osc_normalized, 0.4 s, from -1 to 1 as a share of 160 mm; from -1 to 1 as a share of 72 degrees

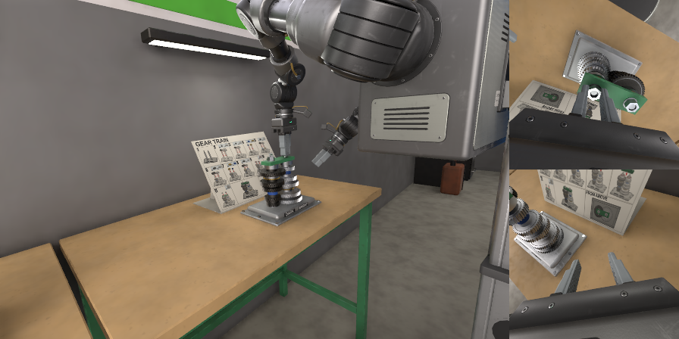R 569 -225 133, 43 56 -71, 80 -60 0, 51. L 532 -8 214, 0 0 -100, -32 95 0, 21. Base. Camera -150 630 358, 79 -57 -22, -60 -80 -6

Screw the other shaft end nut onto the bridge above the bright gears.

[0.000, 0.000, 0.000, 0.000, 0.000, 0.000, 0.08, 0.000, 0.003, 0.000, 0.000, 0.000, 0.019, 0.35, 0.000, 0.000, 0.000]
